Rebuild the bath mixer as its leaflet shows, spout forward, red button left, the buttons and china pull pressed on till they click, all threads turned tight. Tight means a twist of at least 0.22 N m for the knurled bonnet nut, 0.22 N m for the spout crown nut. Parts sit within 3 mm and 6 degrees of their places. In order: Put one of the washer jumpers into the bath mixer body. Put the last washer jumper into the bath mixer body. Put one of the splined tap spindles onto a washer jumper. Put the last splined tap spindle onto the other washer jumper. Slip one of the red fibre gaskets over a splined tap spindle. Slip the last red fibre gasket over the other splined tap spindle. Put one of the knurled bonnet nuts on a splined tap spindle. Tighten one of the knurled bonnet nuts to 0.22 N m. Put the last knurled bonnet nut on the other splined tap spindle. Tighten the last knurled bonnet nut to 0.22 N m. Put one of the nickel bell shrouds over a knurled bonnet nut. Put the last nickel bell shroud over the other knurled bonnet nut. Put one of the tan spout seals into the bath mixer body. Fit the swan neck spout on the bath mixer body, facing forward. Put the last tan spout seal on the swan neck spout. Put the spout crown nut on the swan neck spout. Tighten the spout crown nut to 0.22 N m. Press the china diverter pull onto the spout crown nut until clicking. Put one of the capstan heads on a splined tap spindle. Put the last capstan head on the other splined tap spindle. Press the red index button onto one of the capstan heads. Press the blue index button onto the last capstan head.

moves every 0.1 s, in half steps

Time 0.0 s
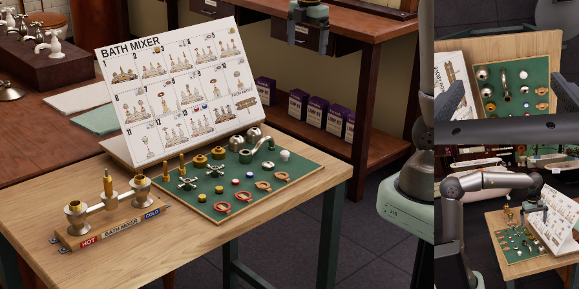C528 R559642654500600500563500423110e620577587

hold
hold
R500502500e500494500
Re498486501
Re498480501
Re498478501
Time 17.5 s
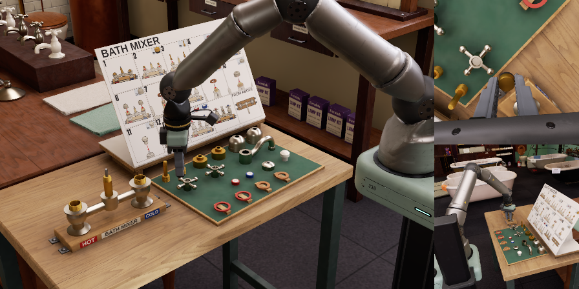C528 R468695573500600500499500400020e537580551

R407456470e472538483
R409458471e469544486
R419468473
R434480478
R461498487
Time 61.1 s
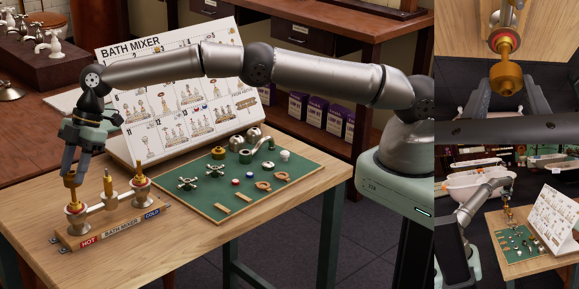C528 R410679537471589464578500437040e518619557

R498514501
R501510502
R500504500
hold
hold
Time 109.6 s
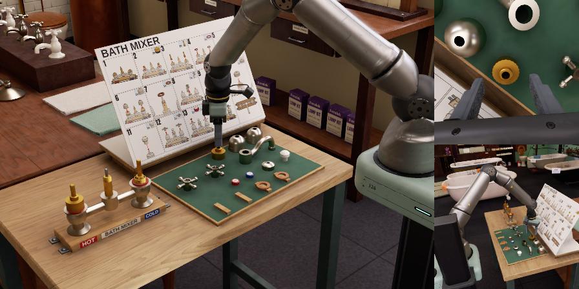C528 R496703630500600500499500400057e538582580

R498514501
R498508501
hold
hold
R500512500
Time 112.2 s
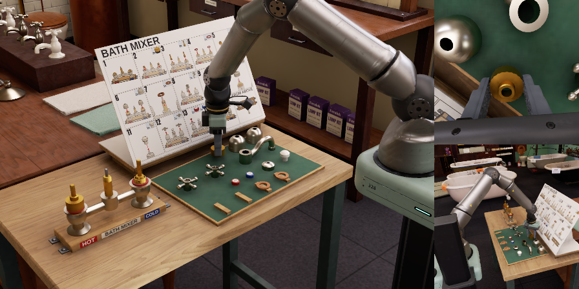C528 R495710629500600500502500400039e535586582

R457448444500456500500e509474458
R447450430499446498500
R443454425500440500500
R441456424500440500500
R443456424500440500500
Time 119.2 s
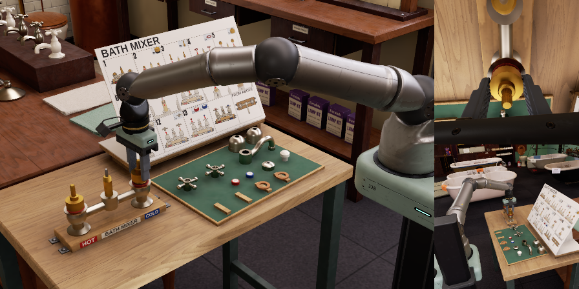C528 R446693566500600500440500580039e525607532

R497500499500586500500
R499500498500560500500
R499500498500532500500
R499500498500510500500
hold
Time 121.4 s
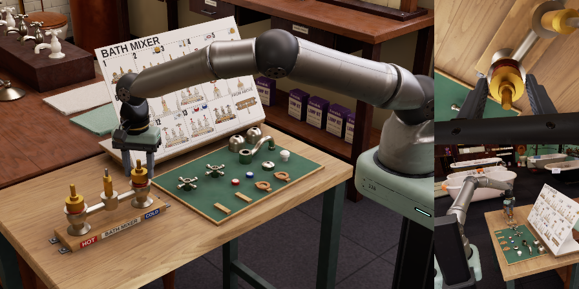C528 R446694565500600500400500509047e526603536

R500498500500388500500
R500500500502388499500
R500500500500390500500
R501500502499390498500
R501500502500388500500e502490521
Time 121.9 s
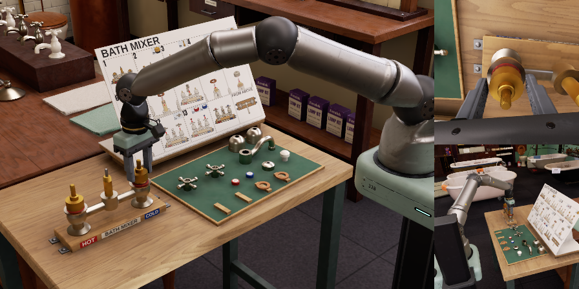C528 R446693566500600500445500417047e526599544

R500500500500390500500
R502500499500390500500
R500500500500390500500
R500500500500390500500
R500500500500390500500
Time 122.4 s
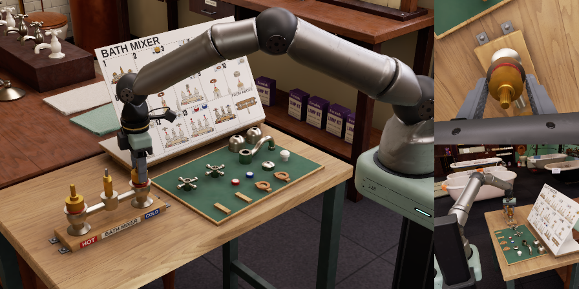C528 R446693566500600500547500412047e526596551

R501500502500390500500
R500500500500390500500
R498500501500390500500
R498500501500388500500
R500500500500388500500e500498522
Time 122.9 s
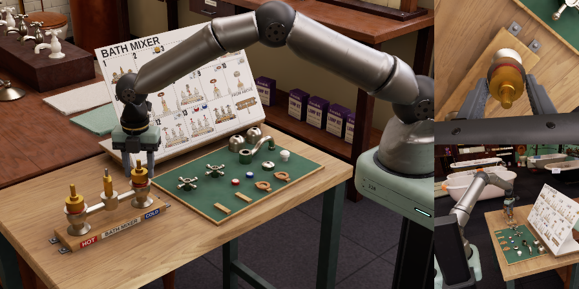C528 R446694566500600500600500499047e527595559

R500500500500390500500
R499500498500390500500
R498500501500394500500
R500500500500414500500
R500500500500442500488
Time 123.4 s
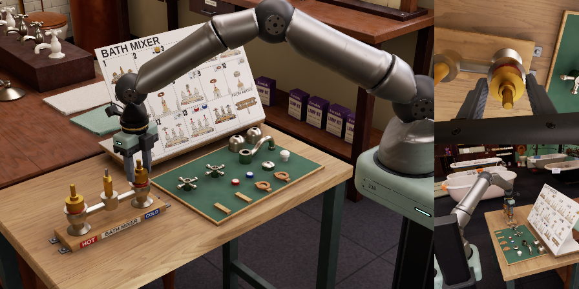C528 R446693566500600500555500583047e527595566

R500500500500490500500
R500500500500538500500
R500500500500578500500
R500500500500602500493
R500500500500610500504
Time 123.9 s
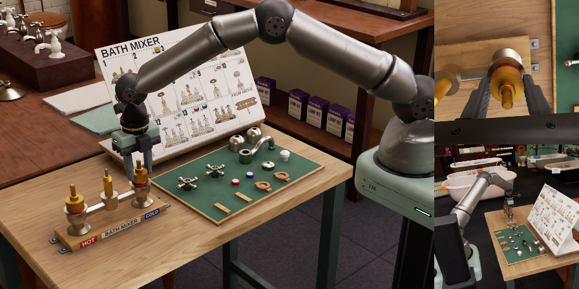C528 R446693566500600500585500553040e527595563

R500500500500610500500
R500500500501610502500
R500500500501610502500
R500500500500610500500e499504464
R500500500500612500500
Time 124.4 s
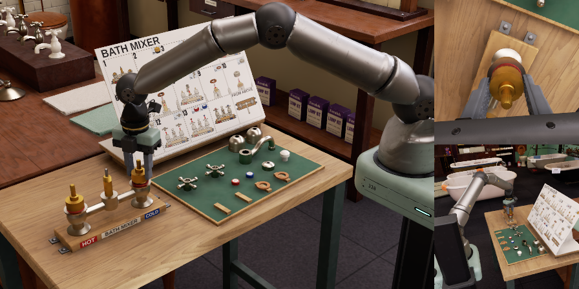C528 R446694566500600500587500451041e526596555

R502500499502612499500
R500500500502610499500
R500500500500610500500
R499500498500610500500
R499500498500610500500
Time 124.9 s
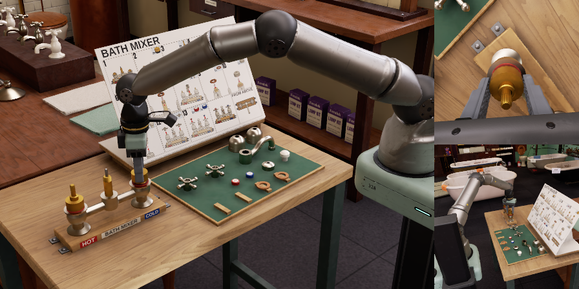C528 R446694566500600500498500400040e526598547

R499500498500610500500
R499500498500612500500
R499500498500612500500e500516468
R499500498500610500500
R499500498502610499500
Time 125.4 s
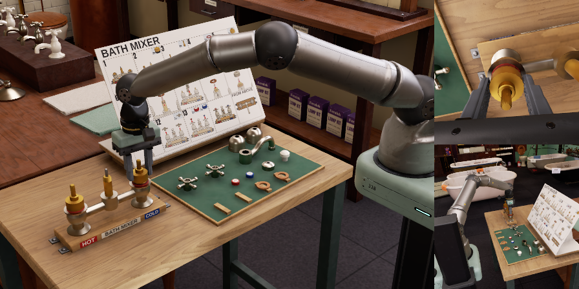C528 R446694566500600499411500454040e526602540

R499500498502610499500
R499500498500610500500
R499500498500610500500
R500500500500610500500
R498500501501610502500
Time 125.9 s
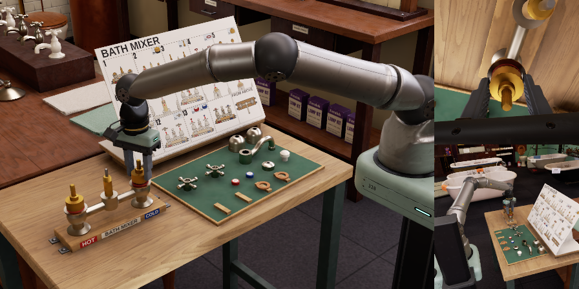C528 R446694566500600500417500556041e525606534

R498500501501608502500e500520477
R499500498500588500500
R500500500500562500500
R500500500500532500500
R500498500500510500500
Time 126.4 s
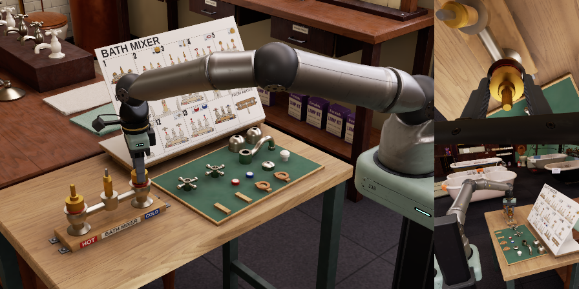C528 R446694566500600500473500596040e525609530

hold
hold
R499498498500476500510
R499498498500448500507
R500500500500422500500
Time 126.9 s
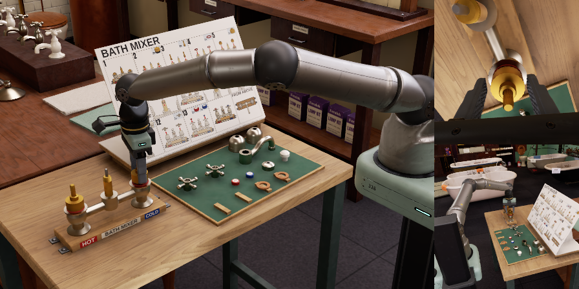C528 R446694565500600500456500590048e525608531

R501500502500400500500
R501500502500392500500e501486515
R500500500500390500500
R502500499500388500500
R501500502500388500500
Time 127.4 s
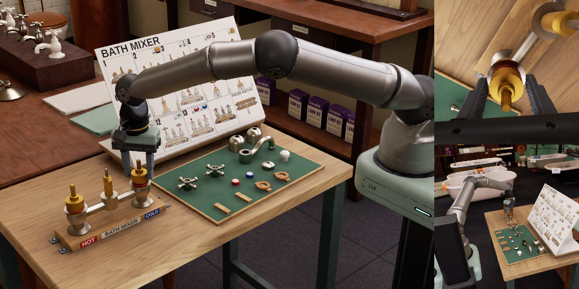C528 R446694565500600500400500509047e525604536

R500500500500390500500
R502500499500390500500
R500500500500390500500
R501500502500390500500e501490519
R500500500500390500500
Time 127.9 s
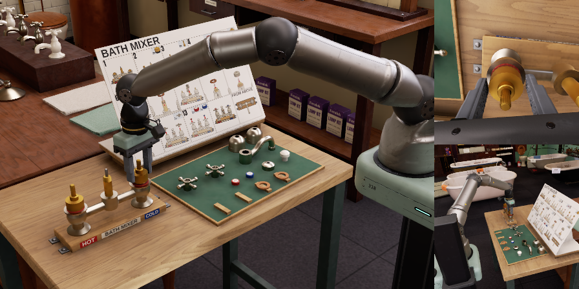C528 R446694566500600500445500417047e526600543

R502498499500388500500
R501498502500388500500
R501502502502390499500
R498500501502390499500
R500500500499390498500
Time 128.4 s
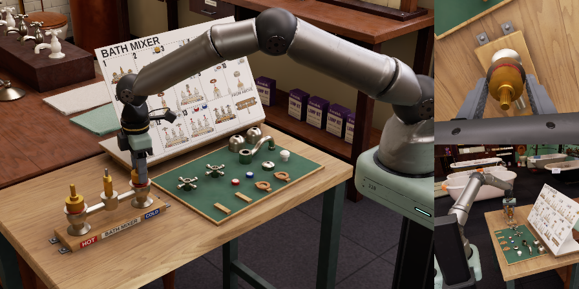C528 R446694566500600500547500412047e526597550

R501500502499390498500
R500500500500390500500
R500500500500390500500
R500500500500390500500
R498500501498388501500e500498523
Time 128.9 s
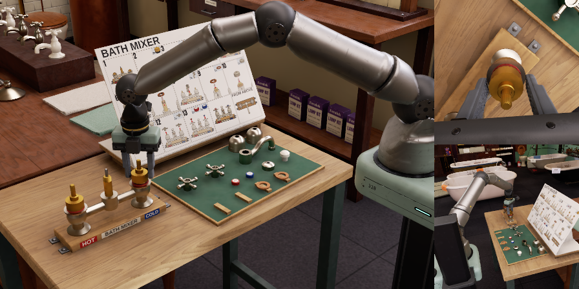C528 R446694566500600501600500499047e527595559

R499500498498390501500
R500500500500390500500
R498500501500392500500
R500500500500414500500
R500500500500444500488
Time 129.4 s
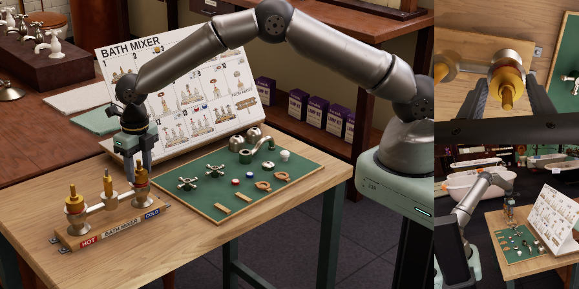C528 R446694566500600500555500583047e527595566

R500500500500492500500
R500500500500538500500
R500500500500576500500
R500500500500602500494
R500500500500610500500
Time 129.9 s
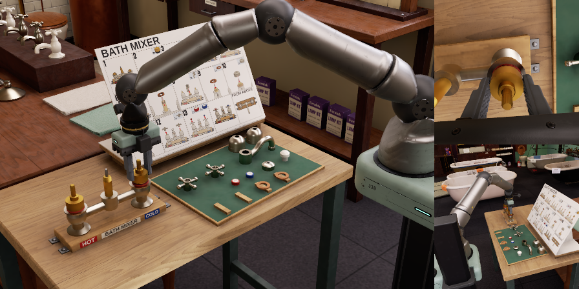C528 R446694566500600500585500553040e527595563

R500500500500610500500
R500500500500610500500
R500500500502610499500
R500500500502610499500
R500500500500612500500e501506463
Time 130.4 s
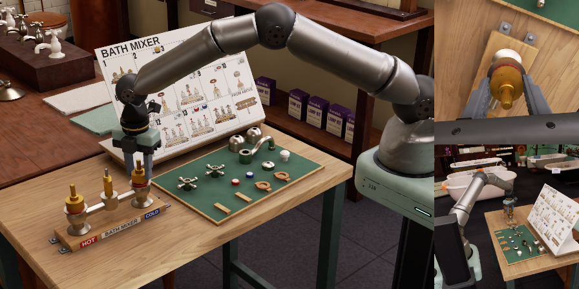C528 R446694566500600500587500451040e526596555

R500500500500612500500
R499500498500610500500
R499500498500610500500
R499500498500610500500
R499500498500610500500
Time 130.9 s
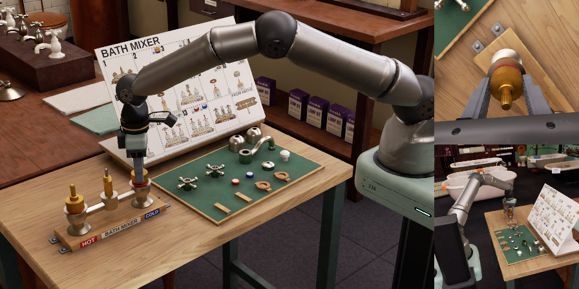C528 R446694566500600500498500400040e526598547

R499500498500610500500
R499500498500612500500
R499500498500612500500
R499500498500610500500
R499500498502610499500e499520470
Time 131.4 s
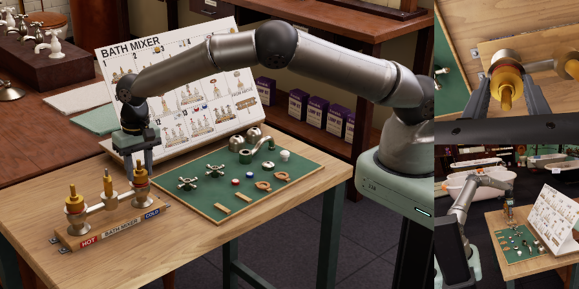C528 R446694566500600499411500454040e526601540

R499500498502610499500
R499500498500610500500
R500500500500612500500
R498500501500612500500
R498500501500610500500
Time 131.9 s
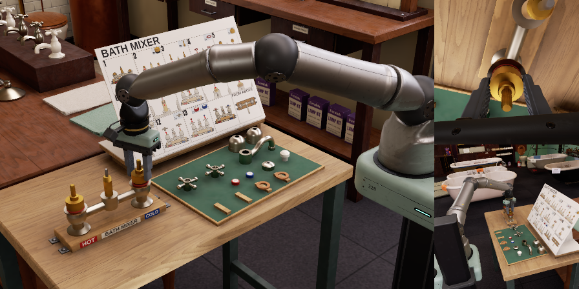C528 R446694566500600500418500557040e525606534

R500500500500606500500e500520477
R500500500500586500500
R500500500500562500500
R500500500500534500500
hold
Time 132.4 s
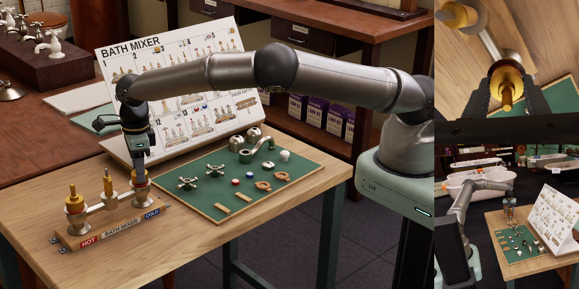C528 R446694566500600500474500597040e525610530

hold
R500500500500476500510
R500500500500448500508
R500500500500420500500
R500500500502400499500
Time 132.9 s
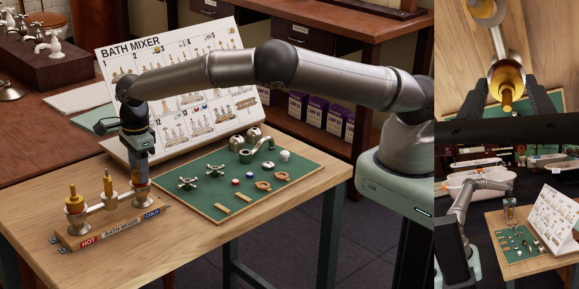C528 R446694566500600500441500581048e525608532

R500500500500392500500
R500500500500390500500e501486514
R500498500500390500500
R502500499500388500500
R501500502500388500500
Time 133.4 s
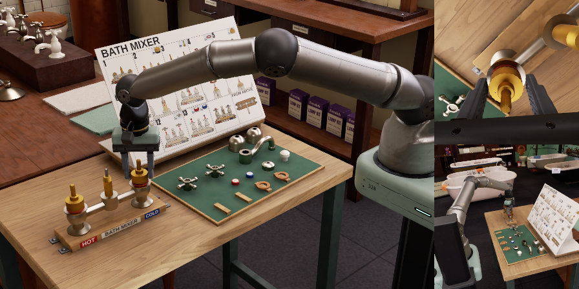C528 R446694565500600500401500487048e526603537

R502500499500390500500
R500500500500390500500
R501498502499390498500
R500500500499390498500e500492522
R500500500500390500500
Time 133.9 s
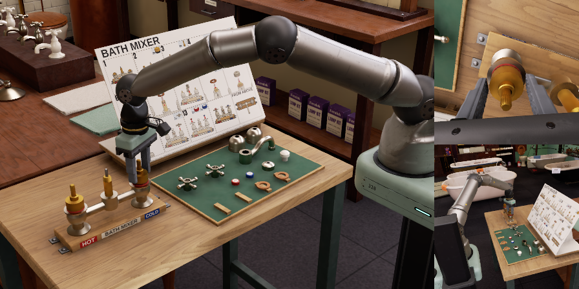C528 R446694566500600500463500407048e526599544

R500500500500388500500
R501500502500390500500
R501500502500390500500
R500500500500388500500
R500500500500388500500
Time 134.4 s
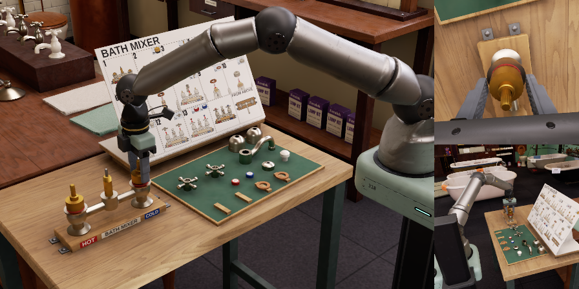C528 R446694566500600500565500424048e526596552

R500500500500390500500
R500500500500390500500
R498500501500390500500e500500523
R498500501500390500500
R500500500500390500500
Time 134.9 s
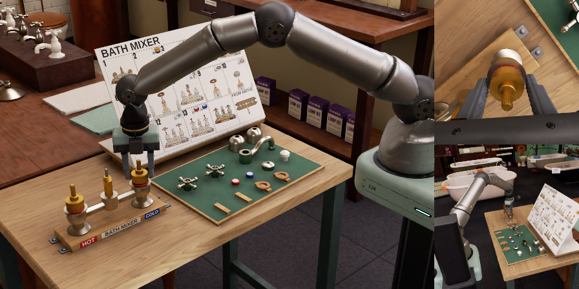C528 R446694566500600500598500521048e527596560

R500500500500390500500
R500500500500392500500
R500500500500412500500
R500500500500444500488
R499500498500492500500
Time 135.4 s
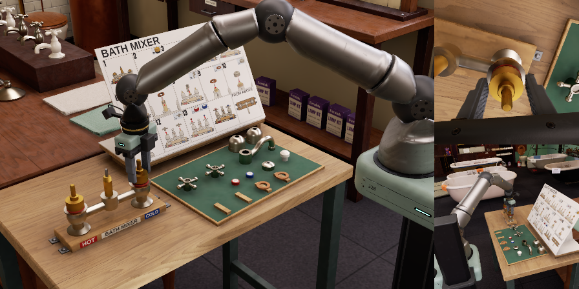C528 R446694566500600500547500588040e527596567

R500500500500538500500
R500500500500576500500
R500500500500602500494
R500500500500610500500
R500500500500610500500e499500464
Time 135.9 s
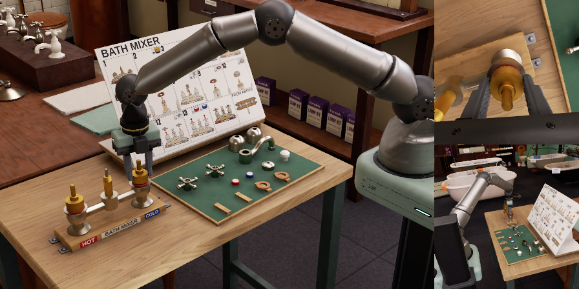C528 R446694566500600500594500534040e527596562

R500500500500610500500
R502500499500610500500
R500500500500612500500
R500500500502612499500
R500500500502610499500
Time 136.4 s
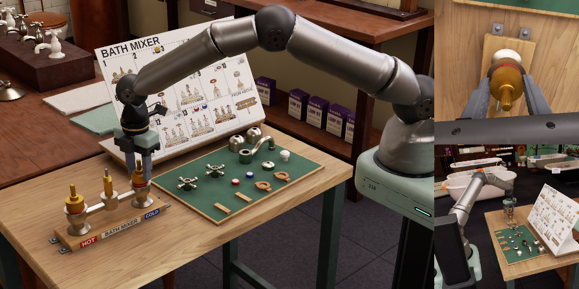C528 R446694566500600500574500433040e526596553

R499500498500610500500
R499500498501610502500
R499500498501612502500
R499500498500612500500e500514466
R499500498500610500500
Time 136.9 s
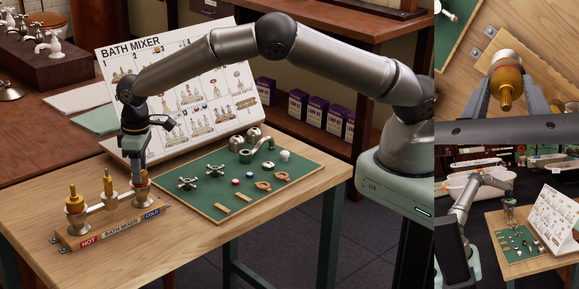C528 R446694566500600499476499403040e526599545

R499500498502610499500
R499500498500610500500
R499500498500612500500
R499500498500610500500
R499500498500610500500
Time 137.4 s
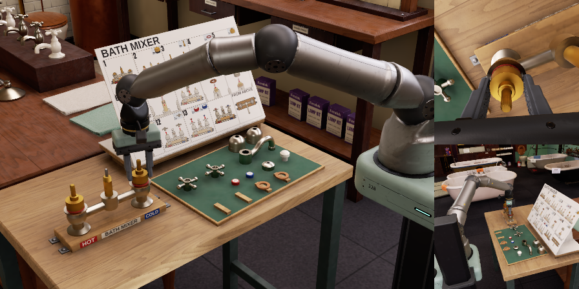C528 R446694566500600500403500474040e525603538

R499500498500610500500
R500500500500612500500e498522473
R500500500500612500500
R498500501502610499500
R500500500502606499500
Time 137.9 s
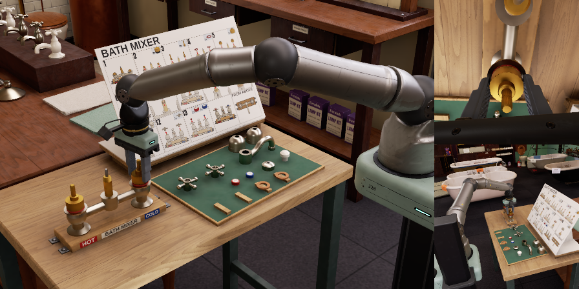C528 R446694566500600500431500573040e525608532

R500500500501588502500
R500500500501562502500
R500500500500532500500
R500500500500510500500
hold
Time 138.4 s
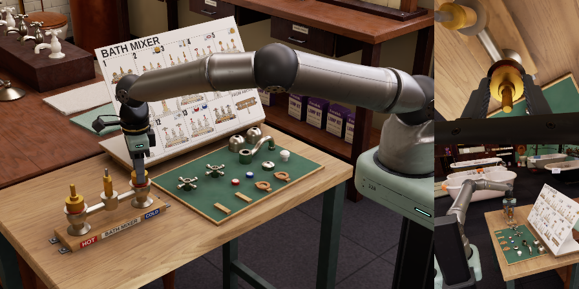C528 R446695566500600500474500597040e525610530

hold
R500500500500476500510
R500500500500448500507
R500500500500422500500
R500500500500400500500e500490511
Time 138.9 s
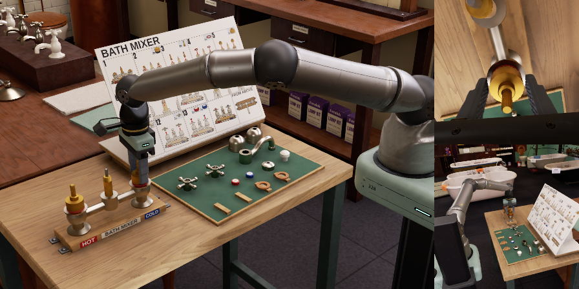C528 R446695566500600500441500581047e525608532

R500500500500392500500
R500500500500390500500
R501498502500388500500
R502500499500388500500
R502500499500390500500
